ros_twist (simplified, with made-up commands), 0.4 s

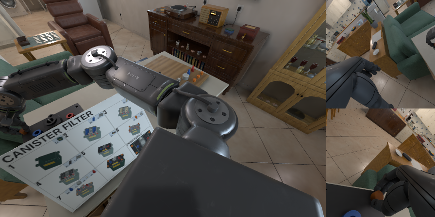R 675 -17 984, 1 1 -100, 76 64 1, 14, tips 13 25 104, 20 50 105, 5 52 105, -8 36 47, -18 35 43. L 514 244 1244, 0 0 -100, -100 0 0, 81, tips 13 10 103, 18 -89 104, 3 -90 105, -11 -90 102, -24 -88 86. Base. Head -63 52. Camera 89 -66 1405, 28 -55 -78, -89 -45 0

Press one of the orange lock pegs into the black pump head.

right_twist: {linear: {x: -0.018, y: -0.029, z: 0.088}, angular: {x: 0.00, y: 0.00, z: -0.11}}
right_gripper: {position: 0.020}
right_thumb: {thumb_x: -0.002, thumb_y: -0.034, thumb_z: 0.009}
right_index: {index_x: 0.001, index_y: 0.022, index_z: 0.005}
right_middle: {middle_x: 0.001, middle_y: 0.022, middle_z: 0.006}
right_ring: {ring_x: 0.000, ring_y: 0.000, ring_z: 0.000}
right_little: {little_x: 0.000, little_y: 0.000, little_z: 0.000}
left_twist: {linear: {x: 0.000, y: 0.000, z: 0.000}, angular: {x: 0.00, y: 0.00, z: 0.00}}
left_gripper: {position: 0.081}
left_thumb: {thumb_x: 0.000, thumb_y: 0.000, thumb_z: 0.000}
left_index: {index_x: 0.000, index_y: 0.000, index_z: 0.000}
left_middle: {middle_x: 0.000, middle_y: 0.000, middle_z: 0.000}
left_ring: {ring_x: 0.000, ring_y: 0.000, ring_z: 0.000}
left_little: {little_x: 0.000, little_y: 0.000, little_z: 0.000}
cmd_vel: {linear: {x: 0.000, y: 0.000}, angular: {z: 0.000}}
head: {pan: 0.00, tilt: 0.00}
